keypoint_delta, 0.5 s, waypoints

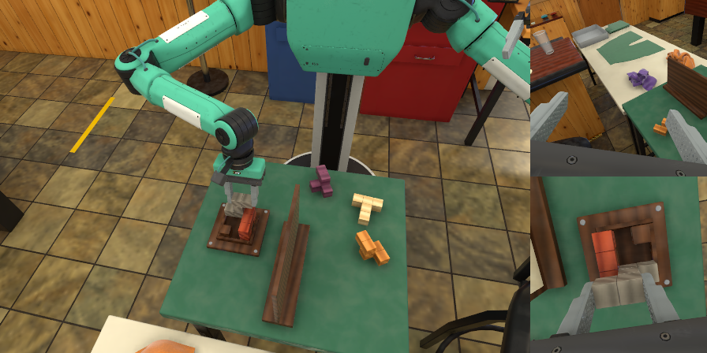R -99 713 500, -4 98 -18, -98 0 21, 50. L 457 358 535, -53 34 -78, -69 36 62, 110. Base. Camera 1723, -5 78 62, 100 6 0

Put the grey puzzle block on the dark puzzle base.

R500512500489501501509501497 L500500500500500499500500500
